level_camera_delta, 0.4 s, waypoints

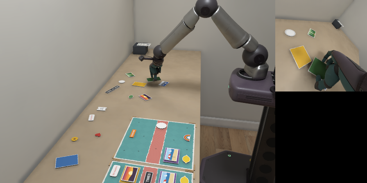R 86 621 1415, 1 100 -4, -15 4 99, 33, tips 16 15 111, 15 79 112, 6 45 63, -10 43 57, -22 42 51. Base. Camera 1439, -1 45 90, 100 2 0

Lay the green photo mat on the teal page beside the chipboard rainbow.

R516494329500460500485t500505499i501494498m500500500r500500500l500500500 B500500500
